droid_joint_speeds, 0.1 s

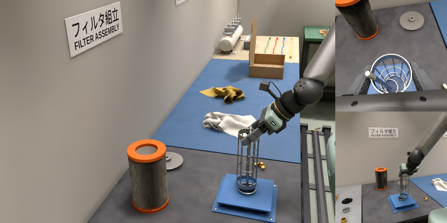R joints -36 2 9 143 -90 29 -53, 400 208 1018, 70 2 -72, -2 -100 -4, 65. Torso joints 522. Camera 309 1178 1545, 31 -86 -42, -95 -32 -4

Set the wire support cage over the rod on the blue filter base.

[-0.01, -0.06, 0.01, 0.03, -0.05, -0.02, 0.08, 0.50, 0.000]
